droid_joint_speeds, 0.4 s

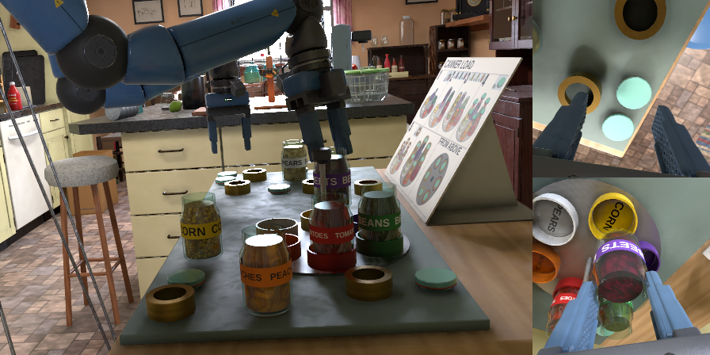R joints -29 27 78 -15 -102 73, 569 -11 144, 17 -19 -97, 74 67 -1, 48. L joints 32 -2 111 0 -109 71, 369 395 100, 0 0 -100, -98 -22 0, 65. Torso joints 815. Base. Camera 511 -882 290, -5 98 -20, 100 4 -7

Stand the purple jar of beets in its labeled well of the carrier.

[0.16, 0.23, -0.38, 0.04, 0.21, -0.25, 0.57, 0.40, 0.11, -0.22, 0.02, 0.11, 0.01, 0.31, 0.000, 0.000, 0.000, 0.000]
